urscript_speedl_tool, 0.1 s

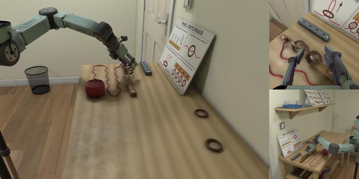R -17 393 987, 49 78 39, 71 -10 -70, 64. Base. Camera 462, 2 49 87, 100 -4 0

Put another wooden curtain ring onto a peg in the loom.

speedl(in_tool([0.072, -0.037, -0.184, -0.11, -0.06, 0.18]), a=5)
rq_move(107)
set_base([0.000, 0.000, 0.00])
